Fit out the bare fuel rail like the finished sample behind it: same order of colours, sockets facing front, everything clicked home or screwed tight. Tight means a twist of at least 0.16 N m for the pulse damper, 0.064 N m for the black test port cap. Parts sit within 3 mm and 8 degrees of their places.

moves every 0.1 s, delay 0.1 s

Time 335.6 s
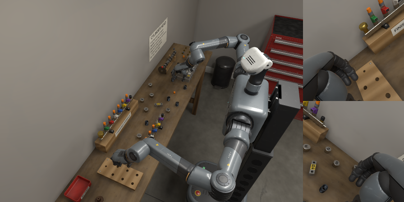C545 R545749555500600500410500543041t517518624i526575625m506576624r487540567e647699585 L461759399500600500591500458041t517482624i526425624m506424625r487460567e562711346

R500500501 B500500501
B500500505
B501500512
B502500520
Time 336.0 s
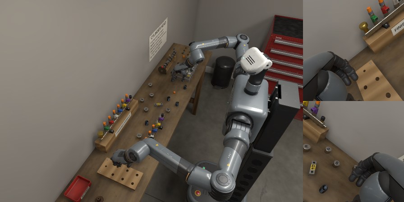C545 R544749554500600500409501542041t517518624i526575625m506576624r487540567e645699585 L461759398500600500591500458041t517482624i526425624m506424625r487460567e564711345

R499500499 B502500528
L500501498 B502500535
R500500499 B503500541
R500500499 B504500548
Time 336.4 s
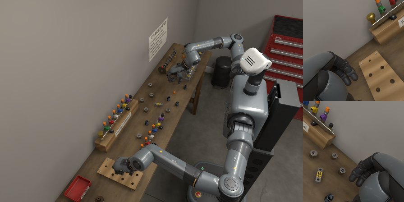C545 R536750548501600500406501535041t517518624i526575625m506576624r487540567e635700586 L465759385500600500594500465041t517482624i526425624m506424625r487460567e571711341

B504500553
B504500558
L500500499 B504500563
B505500569
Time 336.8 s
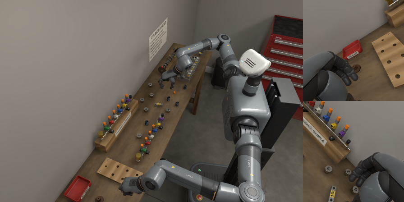C545 R521750532501600500402501520041t517518624i526575625m506576624r487540567e613700585 L476759360500600500598500480041t517482624i526425624m506424625r487460567e588711333

R501499499 B505500574
B505500577
R500500499 L501500499 B506501580
B506501582
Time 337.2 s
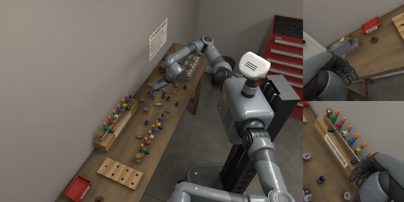C545 R504750502501600500400501496041t517518624i526575625m506576624r487540567e575700575 L502759325500600500600500505041t517482624i526425624m506424625r487460567e620710326

B506501584
B506501584
B506501585
B506501585
